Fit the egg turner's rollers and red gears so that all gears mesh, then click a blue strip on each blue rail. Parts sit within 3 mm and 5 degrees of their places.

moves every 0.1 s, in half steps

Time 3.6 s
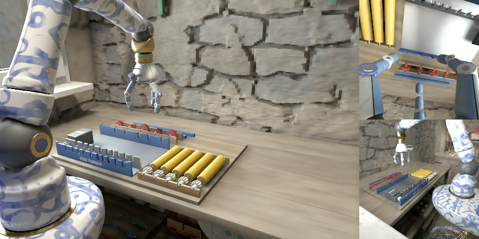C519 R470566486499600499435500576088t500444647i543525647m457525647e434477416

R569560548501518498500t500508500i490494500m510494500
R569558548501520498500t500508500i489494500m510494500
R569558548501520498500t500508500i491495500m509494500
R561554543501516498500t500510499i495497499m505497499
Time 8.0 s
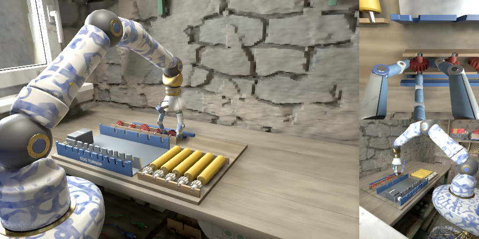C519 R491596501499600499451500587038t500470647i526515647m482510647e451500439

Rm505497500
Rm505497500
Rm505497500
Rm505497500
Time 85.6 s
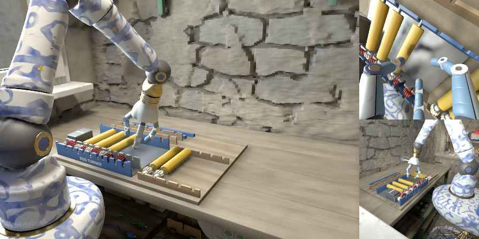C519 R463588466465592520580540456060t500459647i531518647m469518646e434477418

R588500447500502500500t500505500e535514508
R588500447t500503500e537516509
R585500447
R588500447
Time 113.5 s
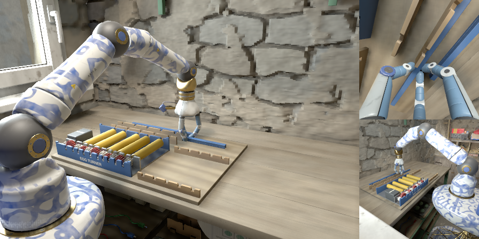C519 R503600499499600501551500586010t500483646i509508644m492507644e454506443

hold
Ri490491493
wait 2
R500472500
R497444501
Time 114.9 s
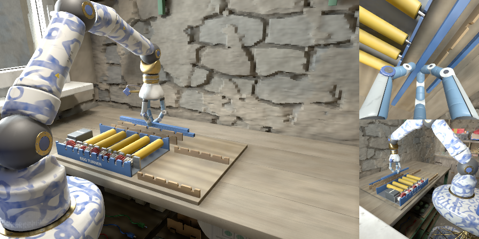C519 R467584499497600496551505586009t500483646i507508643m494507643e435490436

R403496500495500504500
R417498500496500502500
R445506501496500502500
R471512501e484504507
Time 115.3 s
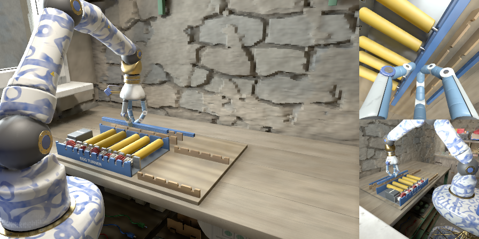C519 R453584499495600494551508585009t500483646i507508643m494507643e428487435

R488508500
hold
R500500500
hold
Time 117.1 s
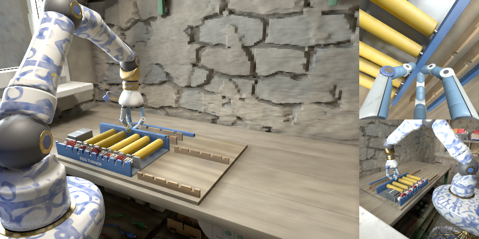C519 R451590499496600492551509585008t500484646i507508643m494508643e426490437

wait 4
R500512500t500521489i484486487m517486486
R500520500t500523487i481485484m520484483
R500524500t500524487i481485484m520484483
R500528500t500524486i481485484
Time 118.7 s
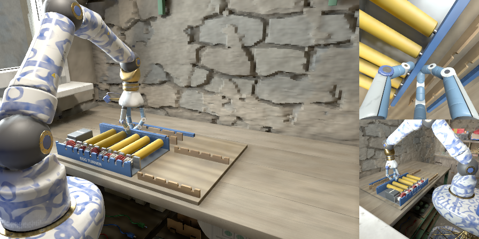C519 R451591499496600492551509585012t500480646i508508642m493508642e426490438

hold
Rt500499500i502501501m498501501
Rt500500501i505501503m493502503
Rt500499501i507502504m491502504
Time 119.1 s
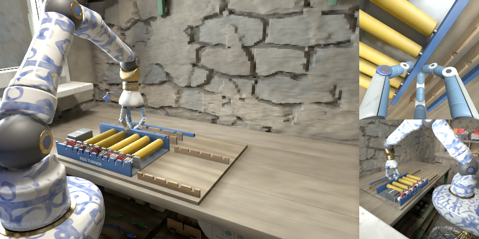C519 R451591499496600492551509585017t500479646i511509643m490509643e426490438

R500496500i507502503m492502503
R502474501500496500500i506501502m495501502
R506456506502486501500t500497500i506502501m495502501
R510466514503462502500m496501501
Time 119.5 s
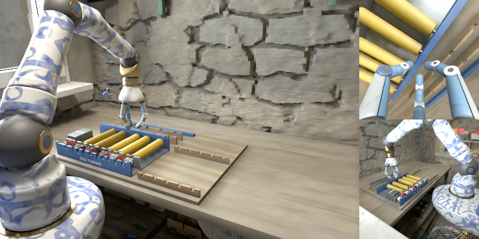C519 R451587499496600492549509587027t500478646i518511646m482511646e427488436

R515486521503438502500m497501500
R518498523504426505500
R518500523504424505500
R518500523504424505500
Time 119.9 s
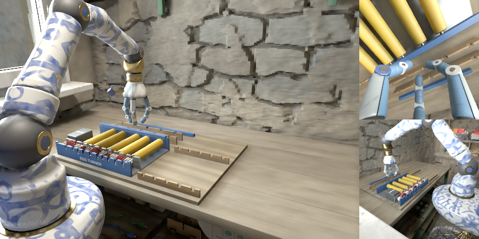C519 R455584505497600493497507600033t500475646i521513646m479512646e432491438

R517500522504424505500
R517502522505424503500
R518500523505424503500
R518500523505424503500
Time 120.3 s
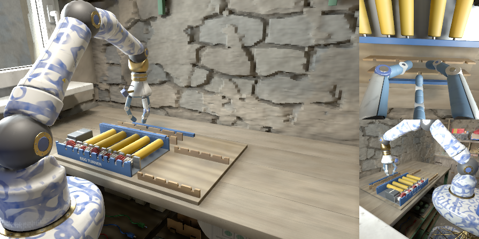C519 R459584510497600495442502581033t500475646i521513646m479512646e437494440

R518500523503424502500
R517500522503424502500
R516500524503424502500
R518500523503424502500
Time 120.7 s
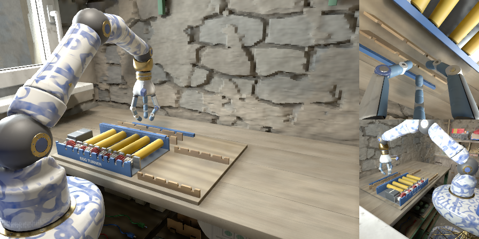C519 R462584515497600496406499535033t500475646i521513646m479512646e443499442

R518500523504424500500
R517500522504424500500
R517500522503426502500
R518500523503424502500
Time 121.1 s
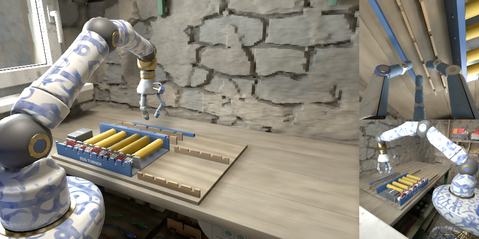C519 R466584520498600498402497478033t500475646i521513646m479512646e448505444

R518500523503424499500
R517500522503424499500
R517504522503426499500
R516526520503438499500
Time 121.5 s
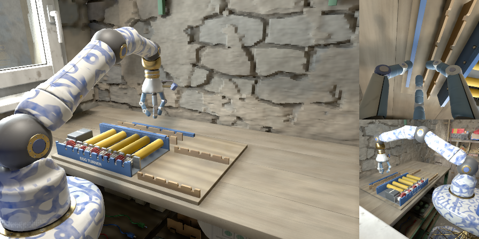C519 R470584525499600499426498433033t500475646i521513646m479512646e451512448

R511546516503452499500
R506544509503472499500
R501534503
R498518499500498500500
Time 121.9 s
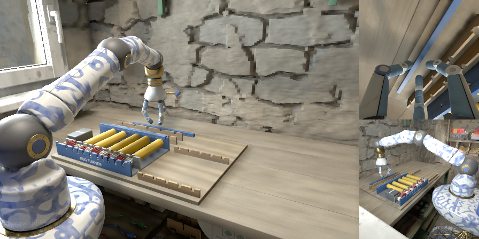C519 R472593528499600500449500414033t500475646i521513646m479512646e453517449

hold
hold
R500498500
hold
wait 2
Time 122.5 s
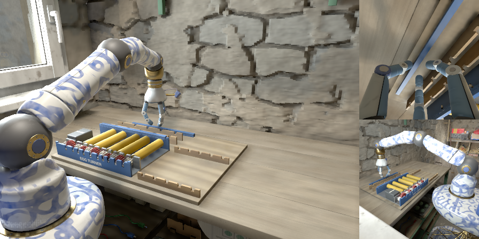C519 R472594528499600500449499414033t500475646i521513646m479512646e453517450

R500514500
R501528503
R501528503
R500518500
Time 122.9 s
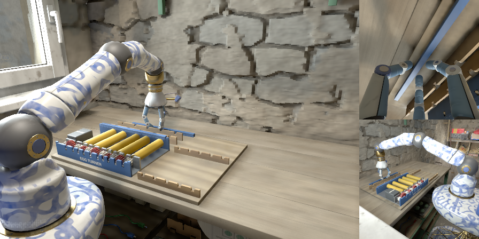C519 R472599528499600500449499414033t500475646i521513646m479512646e453519450

R500508500
hold
R500500500
Rt500502500i499499500m502499500
Rt500508500i494496500m507496500
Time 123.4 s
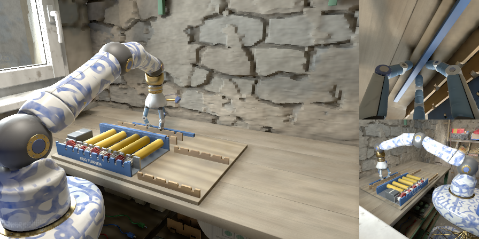C519 R472600528499600500449499414031t500477646i521512646m480512646e453520451

Rt500502500i499499500m501499500
Rt500505498i492495497m507495497
Rt500503500i497498500m503498500
Rt500503501
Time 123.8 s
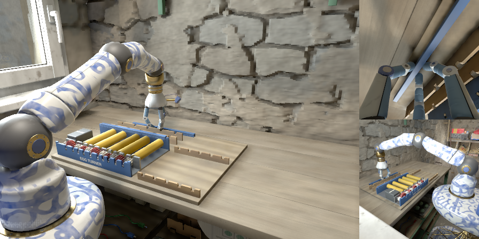C519 R472599528499600500449499414020t500481646i515509645m485509645e453520451

Rt500497501i498499501m497502501
Rt500501500i500499500m501499500
Rt500507497i493495496m508495496
Rt500514494i486492492m516491492
Rt500515493i483490490m517490490
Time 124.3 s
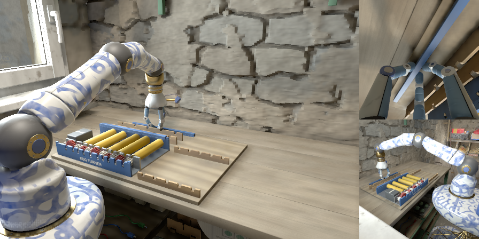C519 R472600528499600500449499414013t500483646i511508644m489508644e453520451

Ri487491492
Rt500515493i492490494m509490494
Rt500516492m508490494
Rm507489494
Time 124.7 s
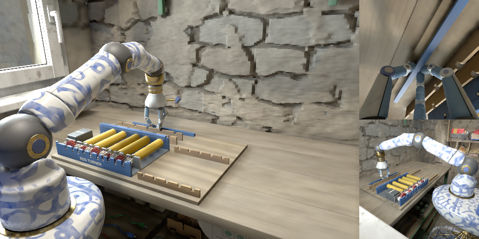C519 R472600528499600500449499414009t500483646i507507643m493507643e453520451

R500496500
R500474500t500515493i493489494
R498448499i490491493m510491492
R496428495
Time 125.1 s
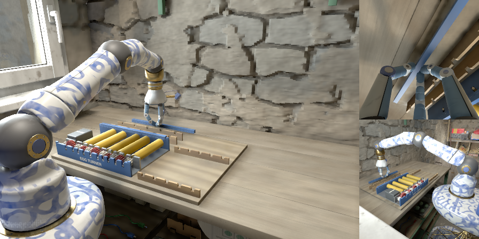C519 R472594528499600500449499414009t500483646i507507643m493507643e453518450

R493422489501502498500
R475440465503502499500e484422462
R455464436
R444484420501500498500
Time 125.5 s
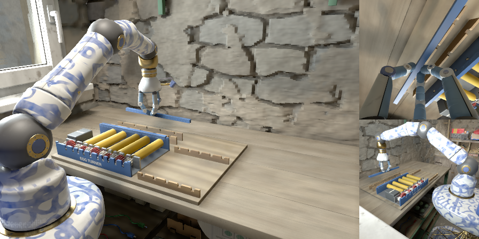C519 R466581520500600502449501414009t500484646i507507643m494508643e450502441

R440496415501500498500
R438500414
R438498414502500501500
R438498414
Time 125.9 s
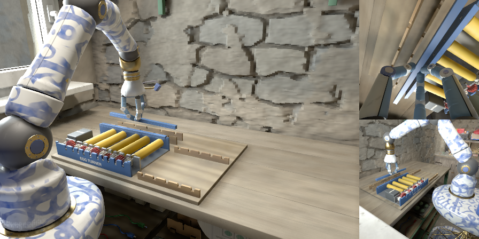C519 R455581504501600503448503414009t500484646i507507643m494508643e443484425

R438500414501500498500
R437500416
R437498416500500500500
R440500415500500500500
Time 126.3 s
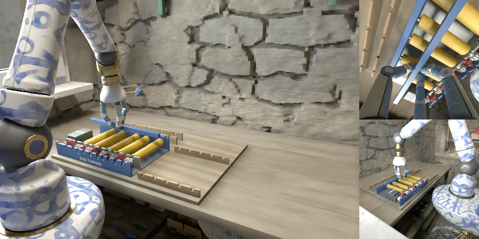C519 R441581485502600505448506415009t500484646i507507643m494508643e434474411

R439500417500500500500
R437500416500500500500
R439500417500500500500m509490493
R445504425500500500500
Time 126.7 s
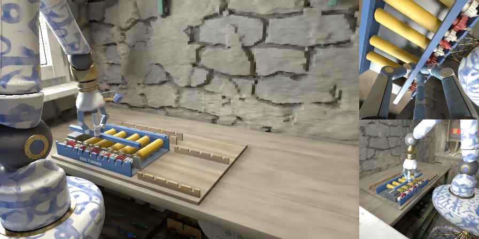C519 R428581466504600507448508415009t500484646i507507643m494508643e422468395

R455510441500498500500
R473518464
R488522485499500502500
R497514498
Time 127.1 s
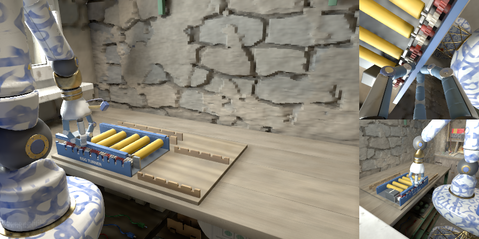C519 R420585455504600508448509415009t500484646i507507643m494508643e418468390

hold
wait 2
R500500500
hold
hold
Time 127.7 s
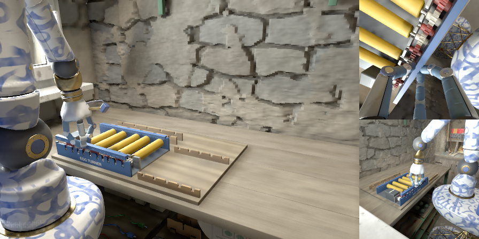C519 R419585455503600507448508415009t500484646i507507643m494508643e418468390

R498510499498500496500
R497520498497502493500
R498520499
R501512498
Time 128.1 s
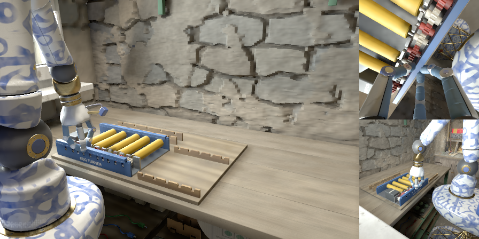C519 R419589455506600506448508415008t500484646i507507643m494507643e420468394

hold
R502504501
R502504504
hold
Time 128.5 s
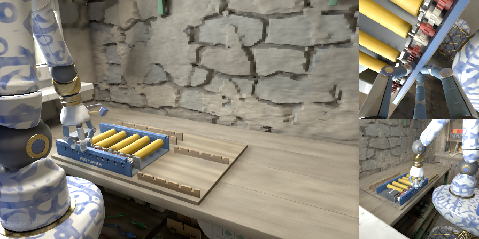C519 R419589455506600506448509415008t500484646i506508643m494508643e420468394

R502506501
R500506500
hold
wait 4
R500510500t500520489i484487487m516486487
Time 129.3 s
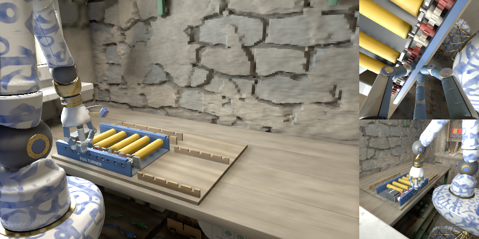C519 R419590455506600506448509415008t500484646i506508643m494508643e421468395

R498520499t500522487i482486485m518485485
R498524499
R500526500t500523487i481485484m519484484
Rt500523487
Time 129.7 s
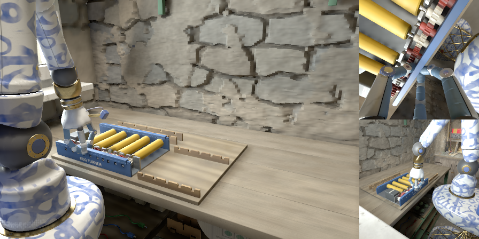C519 R420591455507600507448509415007t500485644i505508642m495508642e422469397

R498518499t500517492i485488489m515488489
R498508499t500505498i495496497m505496497
R498498499t500499500i501500500m499500500
R498494499t500498500i501501500m499501500
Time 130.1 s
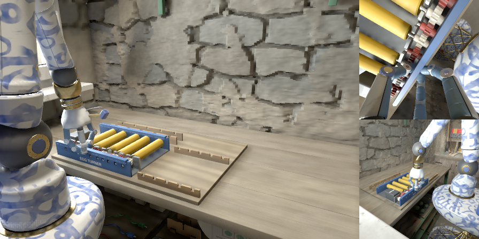C519 R419591455507600507448509415009t500483645i506508643m494508642e421469396

R500494500t500498500i501501500m499501500
R500494500t500498500i501501500m499501500
Rt500498500i501501500m499501500
hold
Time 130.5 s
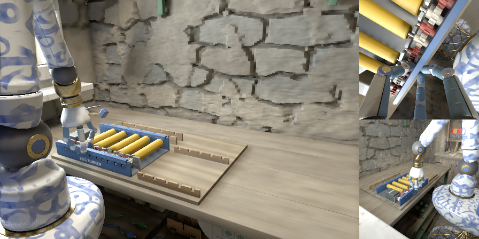C519 R419590455506600506448509415014t500480645i508510643m492510643e421468395

Ri503501500m497501500
Rt500499501i507501502m493501502
Ri508501503m491501503
R500496500t500499501i507501503m492501503
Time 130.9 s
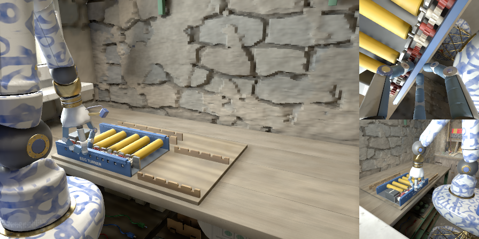C519 R419590455506600506448508415023t500479646i515511645m485511645e421468395

R500476500t500499501i505501502
R502454501m497500501
R506434506t500499500
R509422515t500497500i503501500m497501500
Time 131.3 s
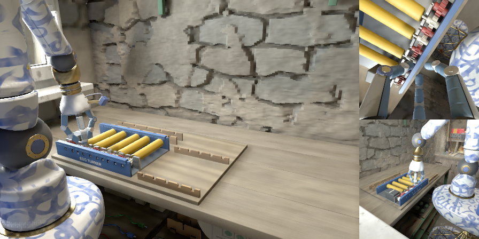C519 R420578456506600506448509415028t500478647i518511646m481511646e417467388

R512424519t500492500i508504500m492504500
R513434520t500487500i512506500m488507500
R511452516t500484500i515508500m485509500
R507470511t500483500i516509500m484509500
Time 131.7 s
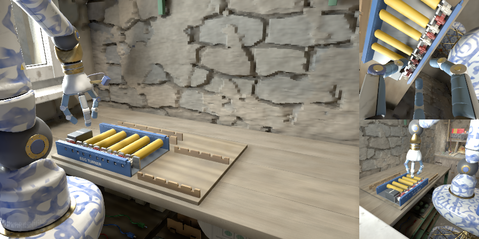C519 R422566460506600506448509415059t500462647i532518647m468519646e414467383

R504486505t500487500i512507500m488507500
Rt500493500
R500500500
hold
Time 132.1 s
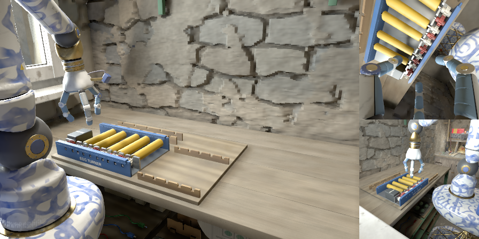C519 R423564460506600506448508415079t500452647i541524646m459524646e414467383

hold
hold
hold
hold
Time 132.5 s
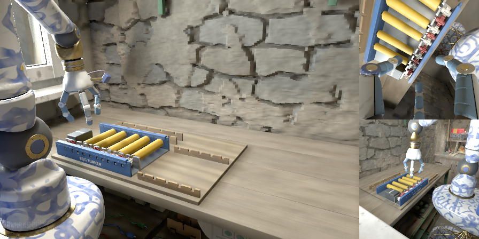C519 R423564460506600506448509415080t500452647i541524646m458524646e414467383

hold
hold
hold
hold
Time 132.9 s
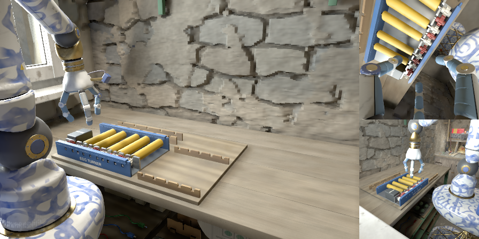C519 R423564460506600506448509415080t500452647i541524646m458524646e414467383

done
